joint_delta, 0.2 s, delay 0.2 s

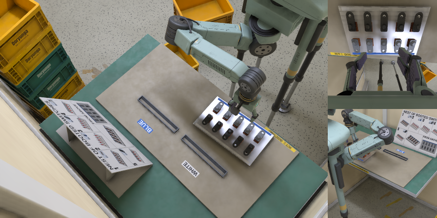R joints 46 108 -64 130 -60 96 88, 515 134 126, 0 0 -100, 3 -100 0, 80. Torso joints 618. Base. Camera 1084 375 1376, -27 -35 -90, -68 73 -8

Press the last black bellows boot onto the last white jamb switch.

done
